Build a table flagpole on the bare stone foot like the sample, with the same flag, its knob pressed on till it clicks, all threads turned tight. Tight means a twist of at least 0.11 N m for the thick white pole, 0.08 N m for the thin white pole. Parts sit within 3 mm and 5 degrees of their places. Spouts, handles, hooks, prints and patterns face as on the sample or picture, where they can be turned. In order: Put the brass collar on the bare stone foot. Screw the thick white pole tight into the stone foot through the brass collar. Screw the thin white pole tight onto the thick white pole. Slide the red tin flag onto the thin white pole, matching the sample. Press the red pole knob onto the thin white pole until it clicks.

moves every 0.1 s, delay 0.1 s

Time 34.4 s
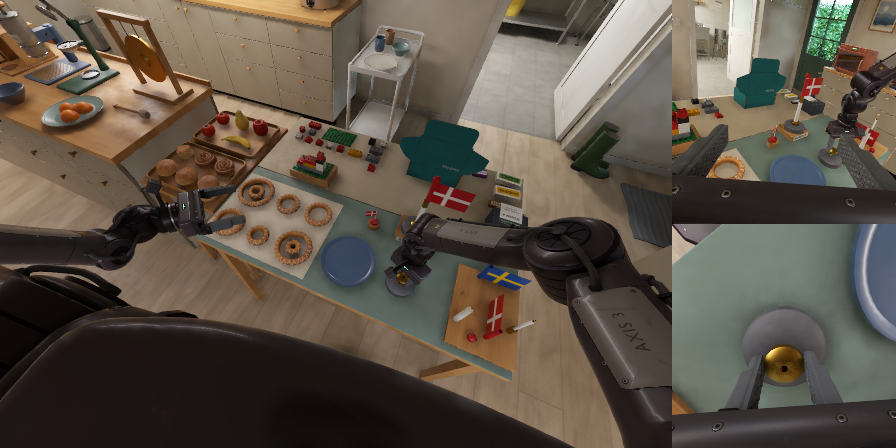C556 R553706333500600500438501578039e574580286 L438630353591513540541488410110e377555281

R500509498
R501507498
R501504499500499500517
hold
hold
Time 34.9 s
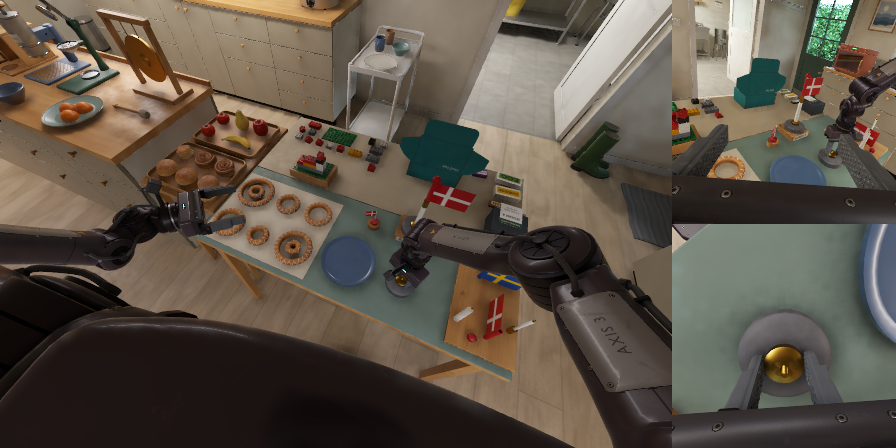C556 R553709333500600500437501578053e572583286 L438630353591513540541488410110e377555281

hold
hold
hold
R500496498 L505501497500500501460
R500491498500501500480 L510504495500500501460
R502482498501502500500 L517509492500500502460
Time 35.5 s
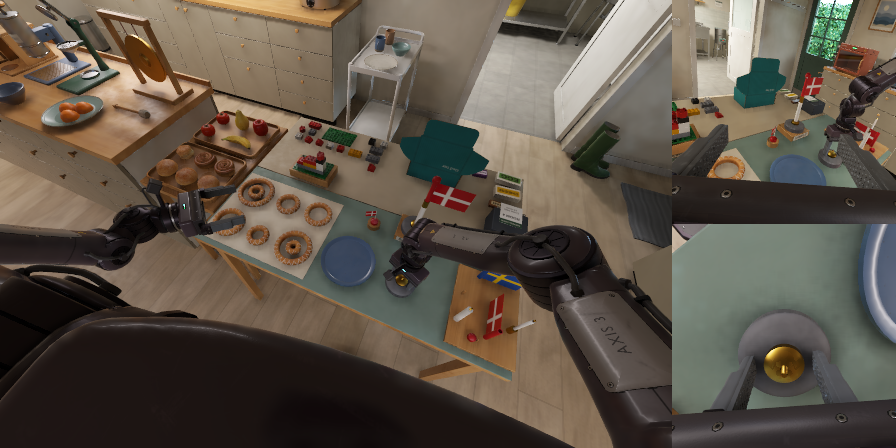C556 R553707333501600499438501578056e573581286 L440631352591514540541489410110e377555281

R504475496501503500500 L525514489499500504500
R510470492500504500500 L533518487499500505500
R516468487500506501500 L540522485499500506460
R525471481500508501500 L543524484499499507460
R532475475500508500500 L543524483499499507500
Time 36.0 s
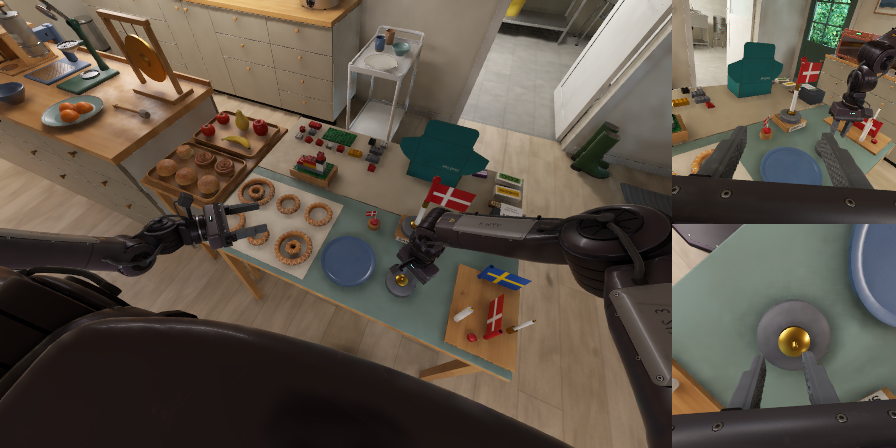C556 R560692328500600501446500584036e589567284 L459642346589523540543491410052e377560281

R537478471500508500500 L542524483499500507500
R539481470499508500500 L542524484499500507500
R539482470499509500500 L542525484498500506500
R539482470500508500500 L542525484498500506500
R536485471500507500500 L542525484499500507500
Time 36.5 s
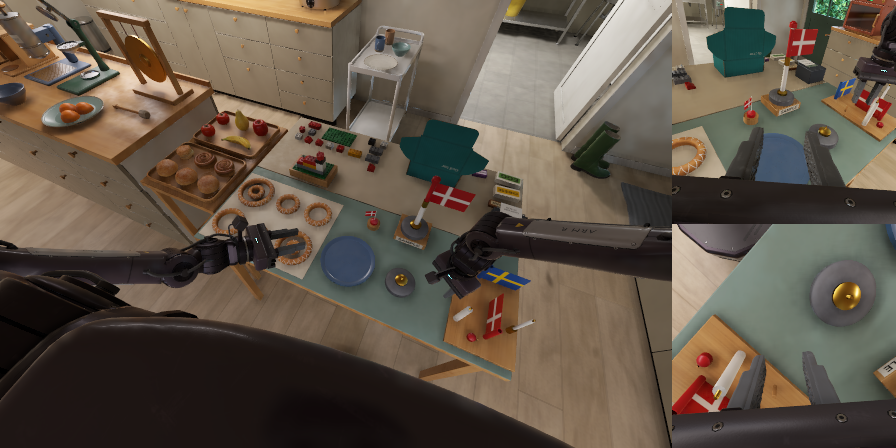C556 R581681312500600500460500592036e609556269 L482656338585534539544494410040e379577280

R531490475500507500500e524496471 L542524484499500507500
R524495481500505500500e517502476 L542524484498500507500
R517499487500503500500e511505483 L542524484498500506500
R509502493499502500500e506507490 L542525484499500506500e513522501
R504503496e502508496 L541526484499500507500e529536501
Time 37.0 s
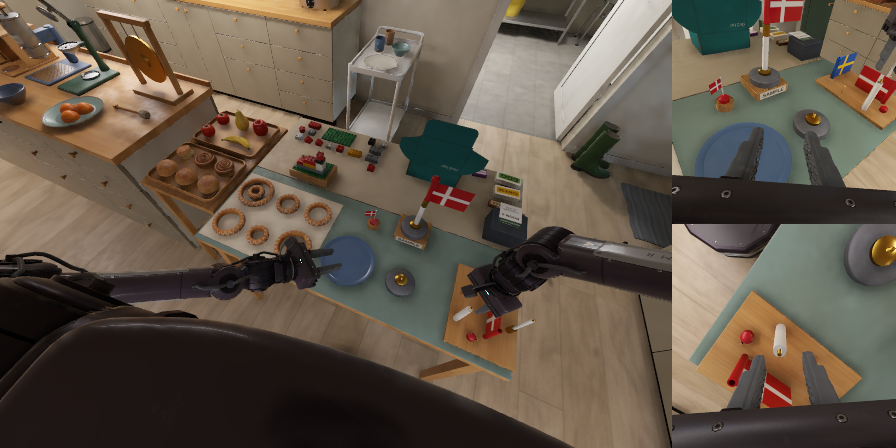C556 R592678304500600500468500595036e618556257 L505670329580546538544497410040e390597281

R501502499 L541524486499500506500
L539524484498500506500
L533519486499500505500
R499499499 L526516489499500504500
L518511493499500503500
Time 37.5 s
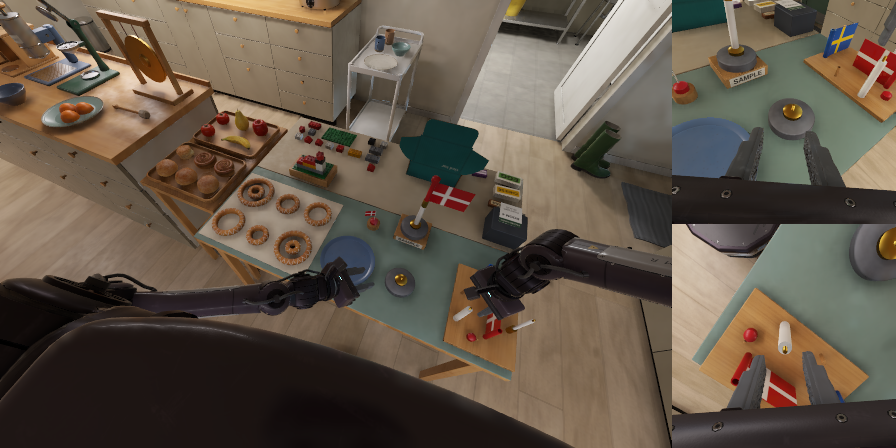C556 R592679303500600500468500595036e618557257 L525682322575554537544500410040e405613279

L510506495
L503502497500500501500
hold
hold
hold
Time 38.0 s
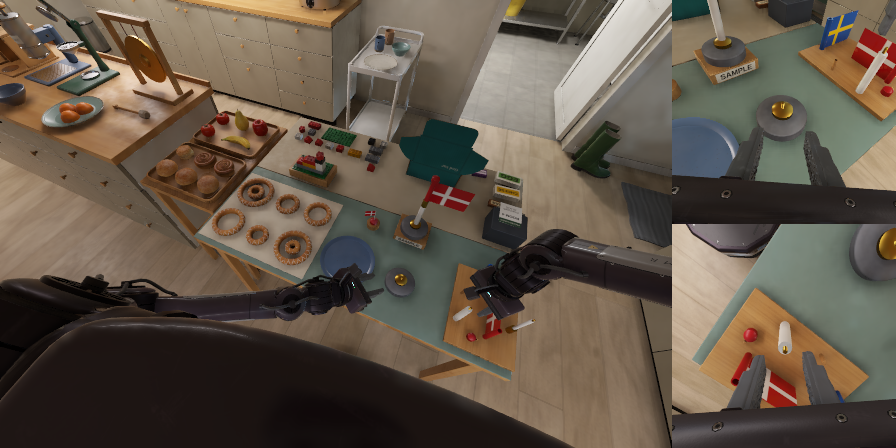C556 R592679304500600500468500595036e618557257 L528684321574556537544500410040e408615279

hold
hold
R498499499 L499499499
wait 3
R500504499
R500509499
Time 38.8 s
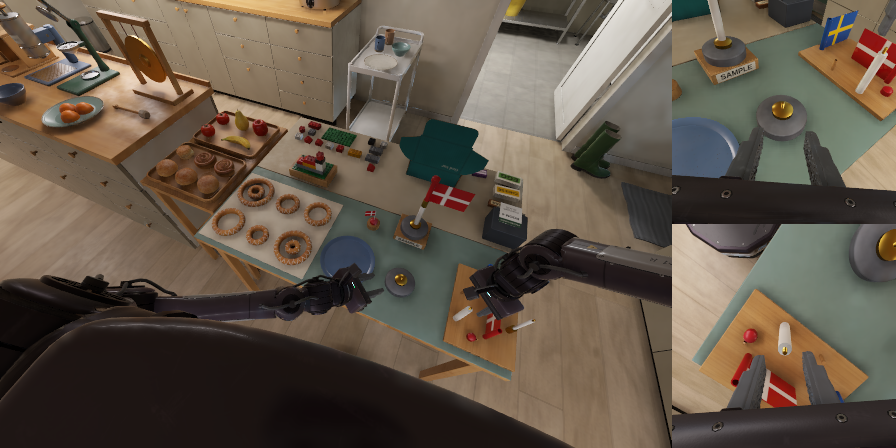C556 R592680304500600500468500595036e618557257 L528684321574556537544500410040e408615279

R499516499
R499521500
R499523500
R499521499501500500500
R499515499
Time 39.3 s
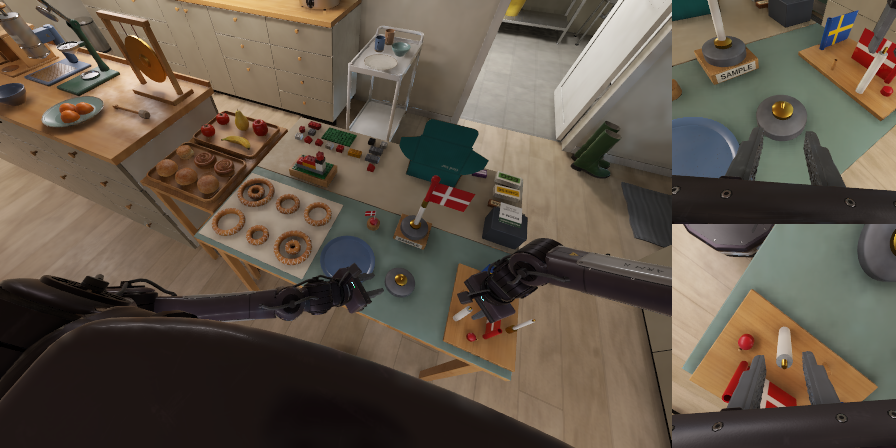C556 R592691304500600500468500595036e615564260 L528684321574556537544500410040e408615279

R500509499
hold
R499500499
R499499499500500500464
hold
hold
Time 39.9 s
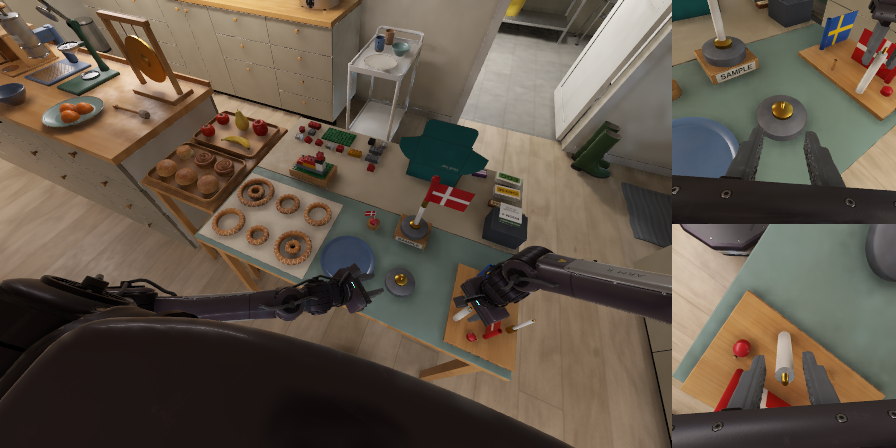C556 R592694303500600500468500595036e614566261 L528684321574556537544500410040e408615279

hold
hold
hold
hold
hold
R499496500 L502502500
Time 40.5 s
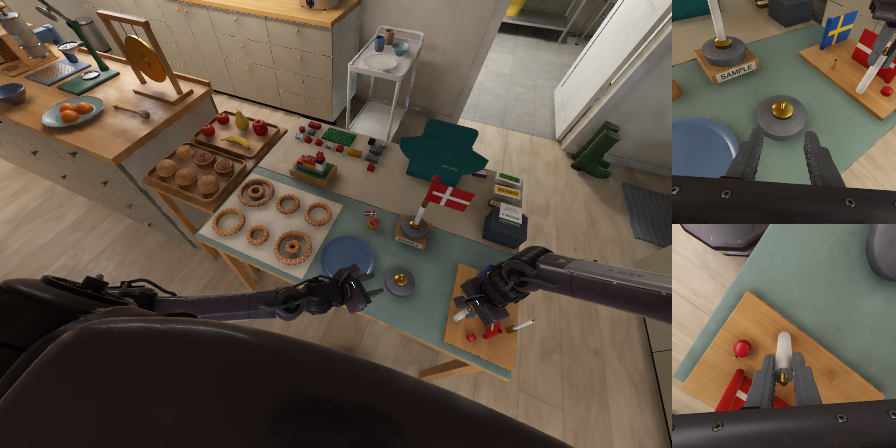C556 R592693303500600500468500595016e614566261 L528684321574556537544500410040e408615279

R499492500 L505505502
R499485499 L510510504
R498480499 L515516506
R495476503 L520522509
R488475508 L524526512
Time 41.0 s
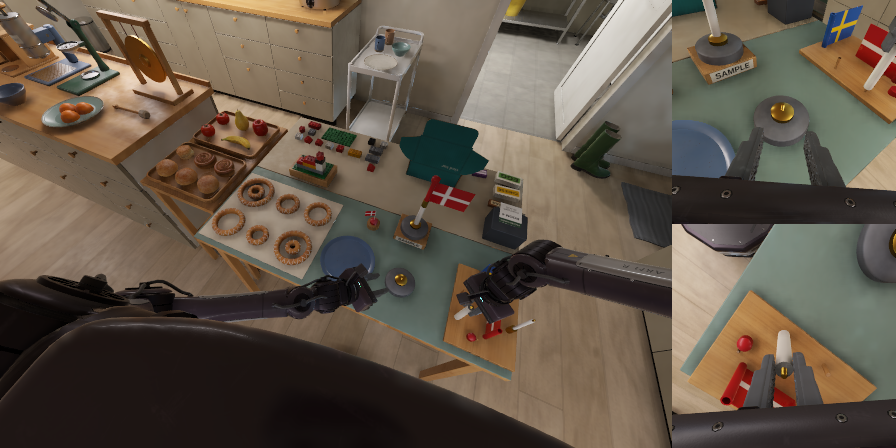C556 R591685304500600500468500595013e616561259 L535692325574556537544500410040e418619280

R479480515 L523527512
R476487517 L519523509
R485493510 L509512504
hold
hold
